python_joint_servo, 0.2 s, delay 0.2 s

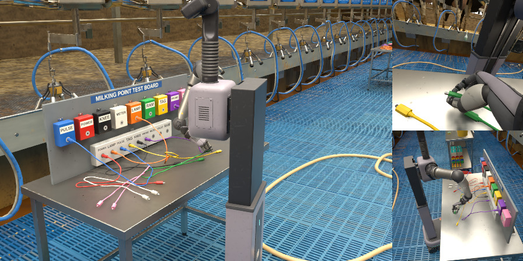R joints 122 55 -3 111 121 69 70, 168 -362 852, -40 -47 -78, -76 65 0, 4, tips 14 28 104, 14 50 105, 5 38 53, -8 36 47. Torso joints 822. Base. Camera -414 1398 1530, 33 -90 -30, -94 -35 0
arm.servo_j([2.122, 0.964, -0.051, 1.940, 2.107, 1.201, 1.225])
arm.gripper.move(0.004)
arm.move_thumb(0.014, 0.028, 0.104)
arm.move_index(0.014, 0.050, 0.105)
arm.move_middle(0.005, 0.038, 0.053)
arm.move_ring(-0.008, 0.036, 0.047)
torso.move(0.822)
base.move(0.000, 0.000, 0.000)

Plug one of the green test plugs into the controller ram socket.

arm.servo_j([2.381, 1.062, -0.522, 1.843, 1.965, 1.123, 0.923])
arm.gripper.move(0.000)
arm.move_thumb(0.016, 0.051, 0.094)
arm.move_index(0.018, 0.028, 0.094)
